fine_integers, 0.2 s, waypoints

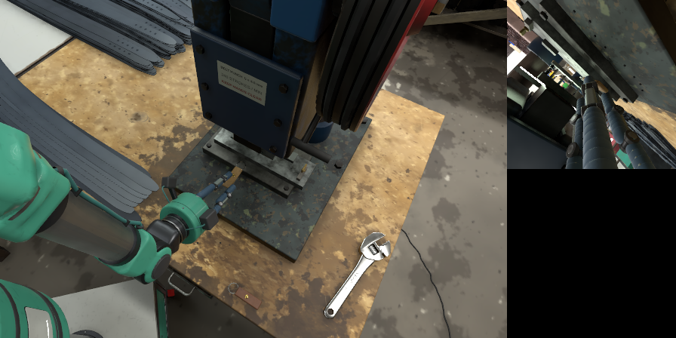R 601 282 128, 64 64 -43, -30 -30 -90, 28. Camera 555 -105 858, 15 49 -86, 97 -23 4
60102,28176,12820,-18922,7816,-4981,2833

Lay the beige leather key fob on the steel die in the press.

62500,30796,11787,-18922,7808,-4981,2179
